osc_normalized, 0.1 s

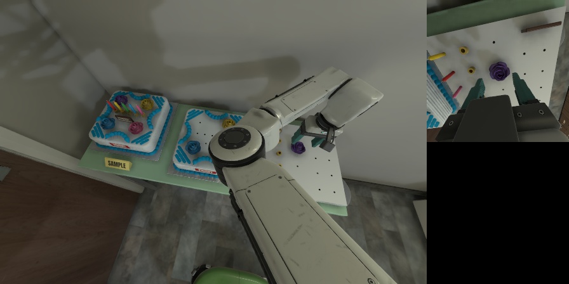R 810 -86 70, -1 0 -100, 0 -100 0, 63. Base. Head 10 64. Camera 503 206 580, 43 8 -90, 17 -99 0

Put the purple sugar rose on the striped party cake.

[0.002, -0.007, -0.006, 0.000, 0.000, 0.000, -0.34, 0.000, 0.000, 0.000, 0.000, 0.000]
